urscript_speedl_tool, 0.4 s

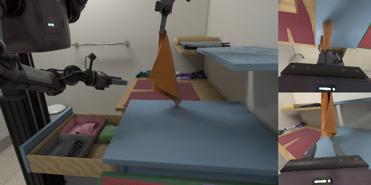R -86 198 728, 86 26 45, 46 0 -89, 56. L 101 -7 794, -17 98 5, -10 3 -99, 3. Base. Camera 510, -1 33 94, 100 4 0

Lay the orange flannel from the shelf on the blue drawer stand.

speedl(in_tool([0.031, -0.027, 0.067, -0.34, -0.06, 0.11]), a=5) # right
rq_move(158) # right
speedl(in_tool([0.002, 0.002, 0.000, 0.00, 0.00, 0.00]), a=5) # left
rq_move(248) # left
set_base([0.000, 0.000, 0.000])
